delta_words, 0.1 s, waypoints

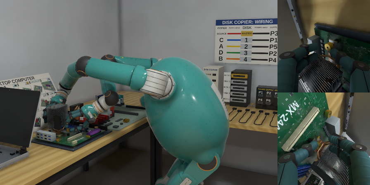R -326 434 1407, -83 55 -7, -47 -77 -42, 22, tips 0 -21 146, 12 18 147, -12 18 147. L -435 433 1477, -19 66 -73, 45 72 53, 24, tips 0 22 145, 12 -19 147, -12 -19 146. Base. Camera 500, 0 19 98, 100 1 0

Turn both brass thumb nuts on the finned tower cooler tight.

R left 4 away 27 tipaway 0 close 4t500503500i500500500m500500500 L left 22 down 1 away 16 tipleft 1 close 2t500496500i500499500m500501500 B500501500
